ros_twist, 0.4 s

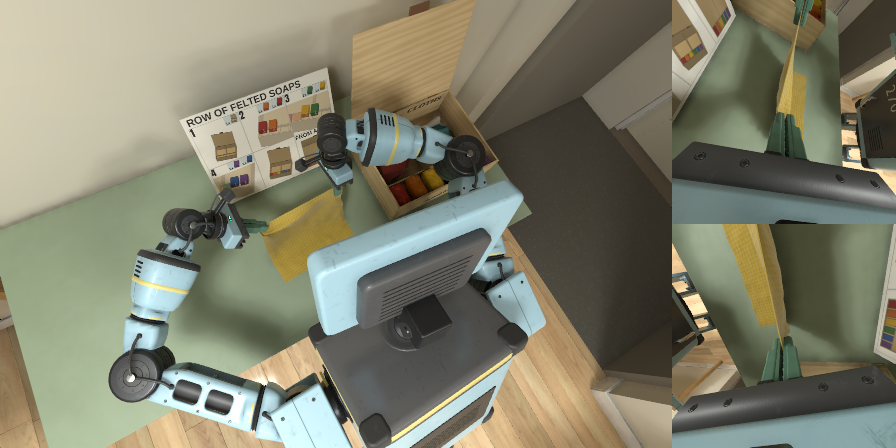R 508 -80 983, -30 0 -95, 95 -1 -30, 2. L 507 147 981, -20 -74 -65, -96 1 28, 2. Base. Camera 222 185 1868, 21 -23 -95, -49 -87 10

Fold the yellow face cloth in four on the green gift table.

right_twist: {linear: {x: 0.072, y: -0.002, z: -0.062}, angular: {x: 0.00, y: -0.04, z: 0.00}}
right_gripper: {position: 0.003}
left_twist: {linear: {x: 0.073, y: 0.000, z: -0.061}, angular: {x: 0.05, y: -0.04, z: -0.02}}
left_gripper: {position: 0.003}
cmd_vel: {linear: {x: 0.000, y: 0.000}, angular: {z: 0.000}}
